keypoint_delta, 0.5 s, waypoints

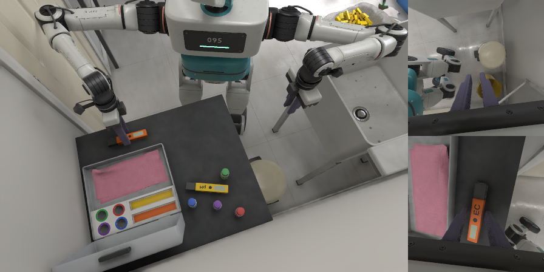R -311 895 348, 8 96 -27, -27 28 92, 44. L 292 828 430, 0 100 0, 31 0 -95, 20. Base. Camera 921, -2 93 36, 100 2 0

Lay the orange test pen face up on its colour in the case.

R500501500493506520506493478 L500500500 B500500500
